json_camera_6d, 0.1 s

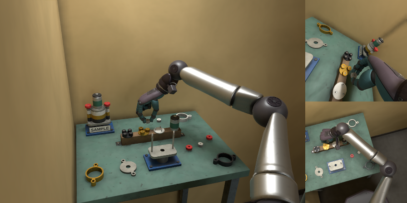R -20 72 1009, -2 90 43, -100 -2 -1, 12, tips 15 33 124, 24 60 125, 7 60 125, -9 41 58, -21 40 52. Base. Camera 585, 2 -90 -43
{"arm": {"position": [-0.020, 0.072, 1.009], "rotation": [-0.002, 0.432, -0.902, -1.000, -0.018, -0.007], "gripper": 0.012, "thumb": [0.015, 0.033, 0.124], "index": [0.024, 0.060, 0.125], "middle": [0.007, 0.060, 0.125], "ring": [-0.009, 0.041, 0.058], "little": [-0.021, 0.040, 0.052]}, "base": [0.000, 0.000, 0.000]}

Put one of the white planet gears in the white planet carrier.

{"arm": {"position": [0.032, 0.086, 0.990], "rotation": [-0.273, 0.408, -0.871, -0.962, -0.139, 0.236], "gripper": 0.000, "thumb": [0.017, 0.044, 0.121], "index": [0.023, 0.054, 0.124], "middle": [0.006, 0.056, 0.124], "ring": [-0.010, 0.042, 0.056], "little": [-0.021, 0.041, 0.051]}, "base": [0.000, 0.000, 0.000]}
